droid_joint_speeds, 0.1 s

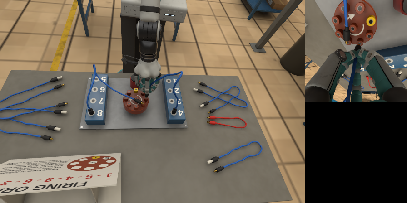R joints -3 25 122 11 19 -115, 554 46 958, 23 8 -97, -30 95 0, 4, tips 0 -10 147, 10 -2 148, 6 7 148, -5 9 148, -10 -4 147. Torso joints 755. Base. Camera 988 10 1537, -54 9 -84, -2 99 12

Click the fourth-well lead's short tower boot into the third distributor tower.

[0.01, 0.04, 0.00, 0.03, -0.03, -0.04, 1.00, 0.000, 0.000, 0.000, 0.000, 0.000, 0.000, 0.000, 0.000, 0.000, 0.000, 0.000, 0.000, 0.000, 0.000, 0.000, 0.000, 0.000, 0.000, 0.00]
